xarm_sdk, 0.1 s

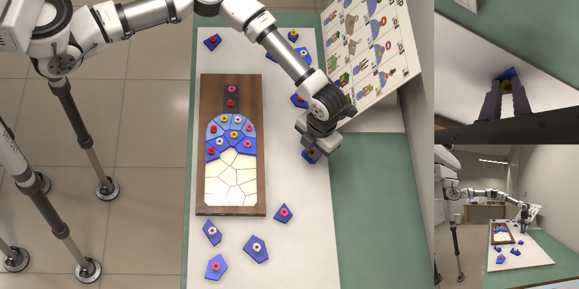R 840 -21 34, 0 1 -100, 74 -68 0, 16. Base. Camera 680 -727 1246, -6 50 -86, 99 11 0
arm.set_servo_cartesian([839.6, -21.0, 33.7, -179.8, -0.3, 47.4])
arm.set_gripper_position(126)
base.move(0.0, 0.0, 0.0)

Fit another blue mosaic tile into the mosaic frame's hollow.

arm.set_servo_cartesian([838.6, -21.1, 47.7, -179.9, -0.2, 47.4])
arm.set_gripper_position(2)
base.move(-0.2, 0.1, 0.0)
